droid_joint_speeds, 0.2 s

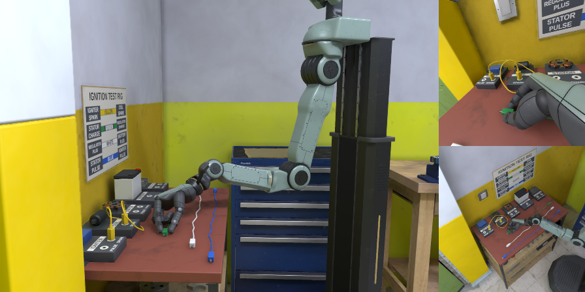R joints -3 10 95 22 -50 37, 707 148 18, 28 69 -67, 93 -38 0, 2, tips 20 40 150, 21 70 151, 8 52 89, -13 49 80. Torso joints 669. Base. Camera 900 1191 413, -33 -94 -14, -94 33 0

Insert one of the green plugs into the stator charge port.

[0.00, 0.00, 0.01, 0.00, 0.00, 0.00, 1.00, 0.005, 0.061, -0.025, 0.009, -0.061, -0.025, 0.000, -0.002, -0.017, 0.000, 0.000, -0.017, 0.000, 0.000, 0.000, 0.00]
